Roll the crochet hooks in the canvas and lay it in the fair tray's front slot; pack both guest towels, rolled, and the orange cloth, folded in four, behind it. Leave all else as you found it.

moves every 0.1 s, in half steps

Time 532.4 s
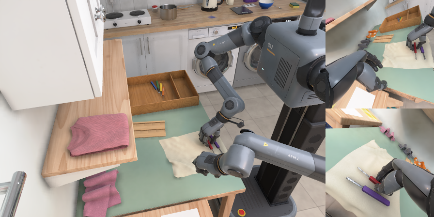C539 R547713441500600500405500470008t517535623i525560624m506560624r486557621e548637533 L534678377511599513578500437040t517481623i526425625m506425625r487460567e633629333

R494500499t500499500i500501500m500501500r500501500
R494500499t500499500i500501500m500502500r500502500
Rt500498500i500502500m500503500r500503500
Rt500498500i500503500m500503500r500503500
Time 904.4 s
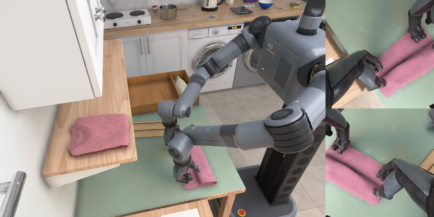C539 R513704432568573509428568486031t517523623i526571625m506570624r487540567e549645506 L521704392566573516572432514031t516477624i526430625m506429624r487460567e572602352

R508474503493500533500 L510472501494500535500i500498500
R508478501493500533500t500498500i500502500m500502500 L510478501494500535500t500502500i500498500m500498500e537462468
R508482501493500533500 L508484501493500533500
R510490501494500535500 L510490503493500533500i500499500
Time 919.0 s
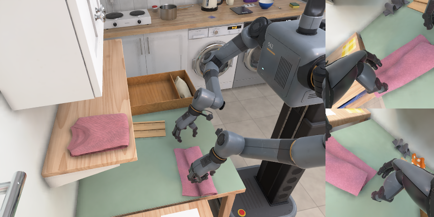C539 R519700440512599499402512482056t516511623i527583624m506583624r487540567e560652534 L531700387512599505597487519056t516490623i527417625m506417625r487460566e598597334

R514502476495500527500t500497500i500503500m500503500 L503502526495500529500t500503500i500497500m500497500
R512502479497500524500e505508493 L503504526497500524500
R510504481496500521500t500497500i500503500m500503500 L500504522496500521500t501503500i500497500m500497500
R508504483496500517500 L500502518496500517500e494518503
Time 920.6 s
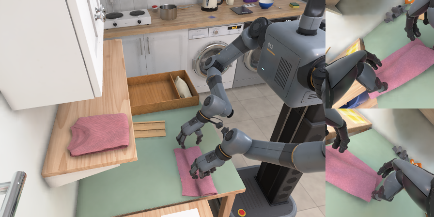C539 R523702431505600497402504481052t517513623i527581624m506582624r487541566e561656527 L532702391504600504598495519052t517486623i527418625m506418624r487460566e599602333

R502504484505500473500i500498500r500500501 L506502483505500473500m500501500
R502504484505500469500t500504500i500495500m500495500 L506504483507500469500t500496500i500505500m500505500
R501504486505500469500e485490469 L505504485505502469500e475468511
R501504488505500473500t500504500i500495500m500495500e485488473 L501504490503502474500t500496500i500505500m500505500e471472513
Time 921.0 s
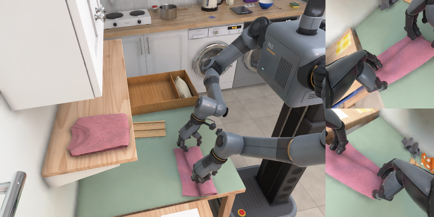C539 R524702427527596501405527482044t517517623i526577624m506578624r487541566e558655521 L534702387525596508595474517044t517483623i526422625m506423624r487460567e596596335

R499508492503500486500t500504500i500496500m500495500 L499508492502500484500t500497500i500505500m500504500
R502512496t500502500i500499500m500499500 L501512494i500502500m500501500
R504512496500500500500i500499500m500499500 L504512496t499500500i500502500m500501500
R502512496t500501500i500499500m500499500 L504512498t500499500m500501500
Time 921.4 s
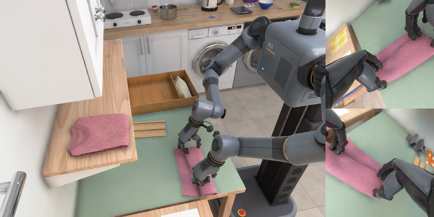C539 R524705426531595502407531482039t517519623i526574624m506575624r487541566e558654518 L535705386530595509593469517039t517481623i526426625m506425624r487460567e594595336

R500512498t500506499i500496499m500496499r500500498 L500514498t500494499i500504499m500504499r500500498
R500512500t500501500i500499500m500499500r500499500 L498512498t500499500i500501500m500501500r500499500
R500510500t500506499i500498500m500498500r500500499 L500508500t500495500i500503500m500502500r500500499
R500506500t500498501i500501501m500501501r500500501 L500506500t500502501i500499501m500499501r500500501
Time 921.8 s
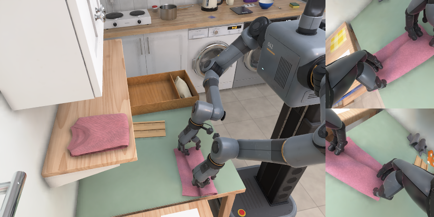C539 R524707426531595502407531482032t517524623i526572624m506573624r487540566e558655517 L535707386530595509593469517033t517477623i526428625m506428624r487460566e593596336

Li500499500
Lt500502500
Rt500499500
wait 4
R500504500 L500502502
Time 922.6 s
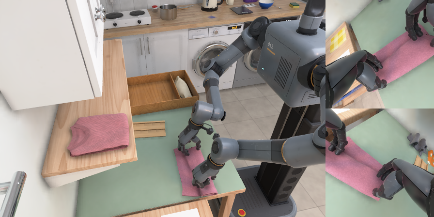C539 R524707426531595502407531482036t517521624i526573625m506573625r487541566e558655517 L535707386530595509593469517036t517479624i526427625m506427625r487460567e593597336

R500506500 L502504502
R502504500 L502504500
L502502500
R506500501 L504500502
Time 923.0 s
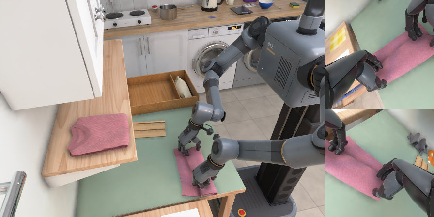C539 R524708426531595502407531482036t517521624i526573625m506573625r487541566e559655517 L535708386530595509593469518036t517479624i526427625m506427625r487460567e593597336

R508500501 L508500501
R510500503 L510500501
R512500503 L512500503
R514500503 L515502505
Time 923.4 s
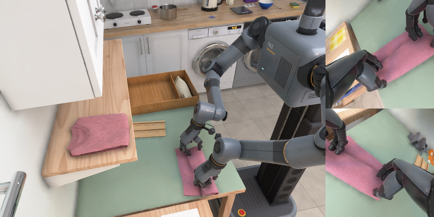C539 R527708426531595502407531482036t517521624i526573625m506573625r487541566e559656518 L537708386530595509593469517036t517479624i526427625m506427625r487460567e594597335

R514500503 L516502502
R517500504m500499500 L518500502
R521500504 L523500504m500500499
R524500503 L523500506
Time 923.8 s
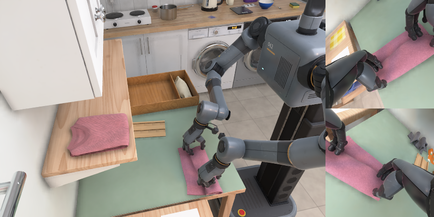C539 R530708427531595502407531482036t517521624i526573625m506573625r487541566e561657520 L541708387530595509593469518036t517479624i526427625m506427624r487460567e597598334

R525500505 L525500505
R527500505 L527500505
R527502505 L526500503i500499500
R516500502m500501500 L516500502m500501501
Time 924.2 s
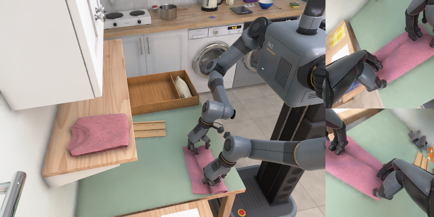C539 R536708428531595502407531482035t517521624i526573625m506573625r487541566e563658521 L546708388530595509593469517036t517479623i526427625m506427624r487460567e600598333

R504500502 Le498494500
hold
hold
hold
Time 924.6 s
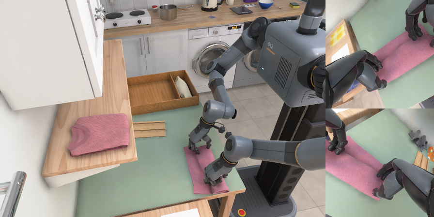C539 R537708428531595502407531482036t517521624i526573625m506573625r487541566e563658521 L547708388530595509593469517036t517479623i526426625m506427625r487460567e600597333

Li500500501
Li500501501m500499500
hold
Rm500499500 Li500501500
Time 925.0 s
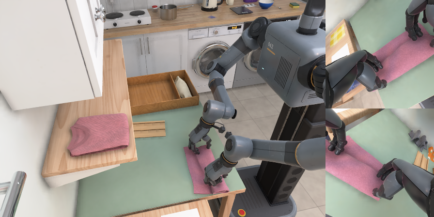C539 R537708428531595502407531482036t517521624i526573625m506573625r487541566e563658521 L547708388530595509593469517036t517479623i526427625m506427625r487460567e600597333

R500496500 L500498500m500501500
R500492500500500502500t500501500i500499500 L500494500500500502500i500504499m500501500
R500490500m500499500 L500490500498502502500t500499500i500501499m500501500
R498488498500502502500t500503500i500497500m500497500 L498486500498502502500t500497500i500502499m500502500
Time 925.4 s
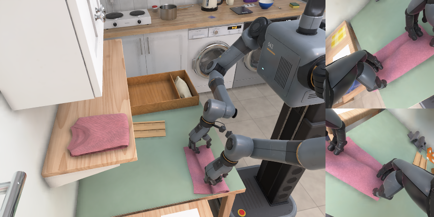C539 R537707428530595502406530482034t517521624i526572625m506572625r487541566e563658521 L547707388529595508594470517034t517479623i526430625m506428625r487460567e600597333

R496486498502502504500t500504499m500498499 L496486500498502504500i500502500
R492488499503502506500t500502500i500497500m500498500 L492490499496502504500t500494499i500504500m500503499r500500498
R484496498501502506500t500501500e488492497 L480496498497502506500t500497500i500502500m500503500r500500501
R471500495501502506500t500505499i500497499m500497500r500500499 L463500496499502506500t500497500m500502500r500501500
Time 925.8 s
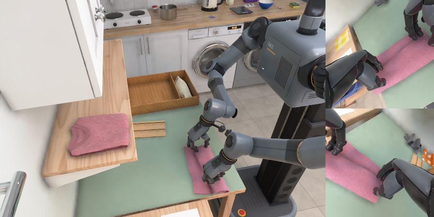C539 R533705428526597503405526484028t517524623i525569625m506570624r487541566e561657521 L543705388525597506595474516026t517474623i525432624m506431624r487460566e600596333

R459502494501500508500t500504500i500497500m500496500r500500501 L449504493499502506500t500501500i500501500r500500501
R453504493499500508500t500502500i500498500m500499500r500499500 L439506494497502508500t500497500i500504500m500505500
R455506495499500508500t500505499i500496499m500498499r500500498 L441506494497500508500e469510513
R461506496499502508500t500502500i500496500m500496500r500500501 L449506493499500506500t500497500i500504500m500505500e473508513
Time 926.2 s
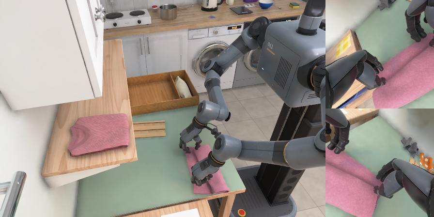C539 R523706426520598503403520484019t517529623i525565624m506566624r487540565e559655518 L530706386520598504597480516019t517472623i525436624m506436624r487460567e595598335

R476508497499502506500t500502500r500500501 L465508496499502506500t500497500e483508506
R488508499500500504500t500501501m500497501 L484508500499502506500t500499500i500501500m500501500e492510505
R496510498500500504500t500502500m500499500 L494510499t500494499i500502499m500503499r500500498
R500514500t500500501i500499500m500499500 L500514500t500501500i500499500m500499500r500500499
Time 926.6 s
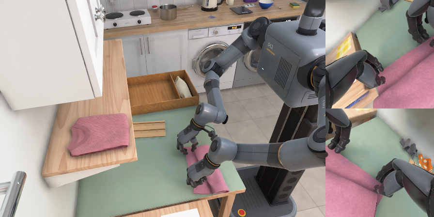C539 R521708426517598502403517485015t517531623i525563625m506563625r487540567e558655517 L527708386517598503597483515013t517468623i525438624m506439624r487460566e592600336

R502514500t500501500i500498500m500498500 L500514502t500497500i500501500m500502500
R502516500t500506498i500496499m500496499r500500498 L500514502t500501501i500500501m500499501r500500501
R500514500t500501500i500501500m500499500r500501500 L500512500t500497500m500501500
R500512502i500501500m500501500r500500501 L500510500t500501500m500499500
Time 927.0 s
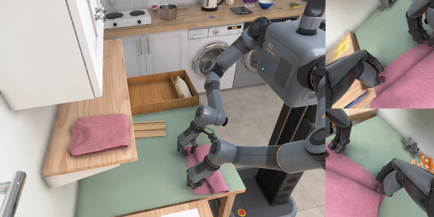C539 R521711426517598502403518485011t517533623i525561624m506560624r487541566e559656517 L527711386517598503597483515012t517467623i525438625m506439624r487460566e591602337

R500508500r500500501 L500508500
R500504500 L500506500
R500502500
hold
hold
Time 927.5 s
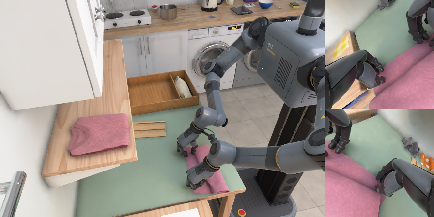C539 R521712426517598502403517485013t517532624i525562624m506562624r487540567e560656517 L527712386517598503597483515014t517469623i525438625m506438624r487460566e591603337

hold
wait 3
R502502500498500504500 L502502500498500504500
R504502502497500506500t500498500i500503500m500503500 L504504500501498508500t500502500i500497499m500498500
R506502501497500506500 L506504499501498506500
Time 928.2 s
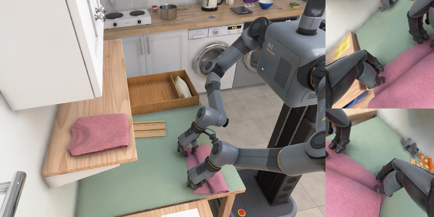C539 R521712426514599500402514485015t517531624i525563624m506563624r487540567e560657518 L527713386514599504598486515016t517470623i525437624m506437624r487460566e592605336

R506502501t500498500 L506502499498500504500t500503500i500495500m500496500
R504502502500500502500t500497500i500503500m500503500 L504502500498500504500t500503500i500495500m500496500
R504502502500500504500t500497500i500503500 L504502502t500504500i501494500m500494500
R506502501t500496500i500505500m500504500 L506500501500500502500i501494501m500494501
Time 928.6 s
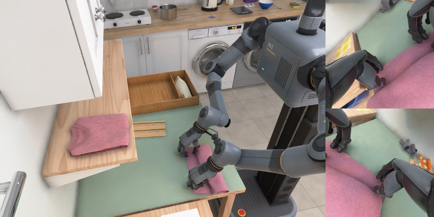C539 R522713426511599500402511484022t517528624i525566624m506566624r487540567e561657519 L528713386511599503598489515025t517474623i525432624m506433624r487460566e594606336

R508500501500500502500m500504501 L508500501500500504500t500503500i501493501m500493501
R508500501500500504500t500496500i501506501m500506501 L506502501500500504500t500503500i501494501m500494501
R506502501498500504500 L506502501500500504500t500504500i501494500m500494500
R506502501t500496500i501506500m500506500 L506502499i501494500m500495500
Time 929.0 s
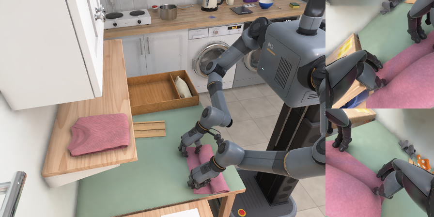C539 R524713426509600499402508484031t517524624i526572625m506572625r487540567e562658520 L530713386508600503598492516034t517477623i526426624m506426624r487460566e596606335

R504500502500500502500i500504500m500504500 L504502500498500502500t500504500i501494500m500495500
R502502500500500504500t500494500i501506500m500506500 L502502500498500502500t500505500m500495500
R502502500t500494500 L502502502500500504500m500497501
R502502500499500506500t500494500 L504502500499500506500t500504501
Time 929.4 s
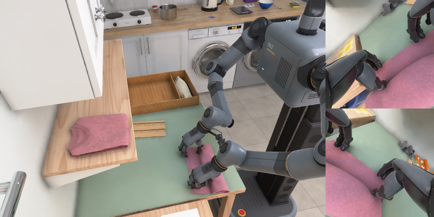C539 R524713427506600499401506484042t517519624i526577625m506577625r487540567e562658520 L530713386505600502599495516043t517481623i526422624m506422625r487460566e597607334

R502502500499500508500m500502500 L502502500499500508500t500497500i500501500m500501500
R502502500499500508500m500501500e500496504 L502504500499500508500t500490499i500504500m500504499r500500498
R502504500499500508500t500504500i500498500m500499500 L500504500499500508500t501485498i499507500m500506499r500500497
Rt501510499i500495499m500495499r500500497 Lt501488498m500506499
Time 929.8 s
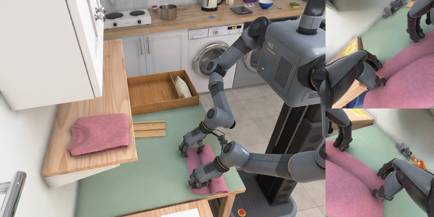C539 R525713427500600499401500484042t517519623i526577625m506577625r487540567e563658521 L530713386499600501599501515028t517471622i526426624m506426624r487460564e599609334

Rt501515498i499492499m500493499 Lt500494499i500504500r500500497
Rm500494499r500500497 Lt500499500i500503500m500503500r500500497
Rt500506499r500500497 Lt500501501i500502500r500500497
Rt500501500i500498500m500498500r500500497 Lt500502501i500501500m500500501r500500497
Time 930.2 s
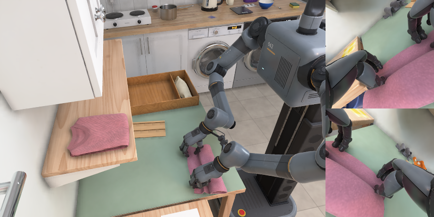C539 R525713426500600499401500484023t518531622i526570624m506571624r487540563e563658521 L530713386499600501599501515023t517469622i526428625m506429624r487460561e599609334

Rt500498501r500500497 L502502500r500499499
Rt499497501r500500497 Li500501500r500499501
Rr500501499 Lt500502500m500501500
Rr500501501 Lr500500502
Rt500498501m500500501r500500502 Lr500501502
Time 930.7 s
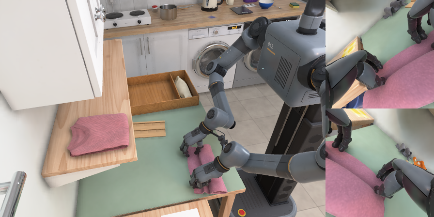C539 R525713426500600499401500484024t517529623i526569624m506570624r487541560e563658521 L530713386499600501599501515026t517471623i526428625m506429624r487459561e599609334

Ri500500501r500500503 Lr500501503
R500502500 Lt500501501
Rr500500502 L500504500
R500504500i500499500m500499500 Lm500499500r500500501
Rr500499501 Lt500501500
Rt500499500i500501500r500499502 Lt500502500i500499500r500500501
